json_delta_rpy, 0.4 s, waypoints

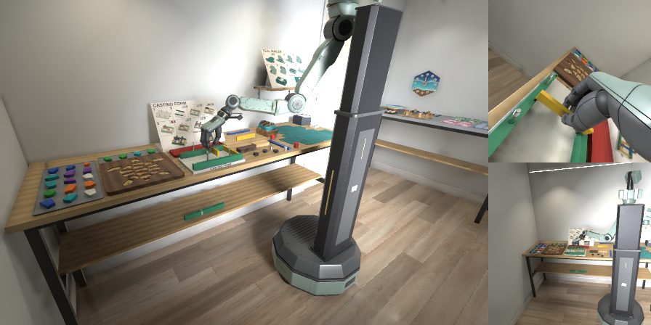R 282 632 82, 4 10 -99, -7 99 10, 5, tips 20 42 148, 31 66 150, 7 66 150, -14 52 67. Base. Camera -779 1112 488, 77 -50 -39, -54 -84 1

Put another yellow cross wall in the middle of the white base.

{"arm": {"position": {"x": 0.8, "y": -0.7, "z": -2.5}, "rotation": {"roll": -1.0, "pitch": 0.0, "yaw": 0.2}, "grip": 0.00, "thumb": {"thumb_x": 0.3, "thumb_y": 16.3, "thumb_z": -5.1}, "index": {"index_x": -2.2, "index_y": -8.4, "index_z": -3.0}, "middle": {"middle_x": -0.5, "middle_y": -9.5, "middle_z": -4.7}, "ring": {"ring_x": 0.0, "ring_y": 0.0, "ring_z": -0.1}}}
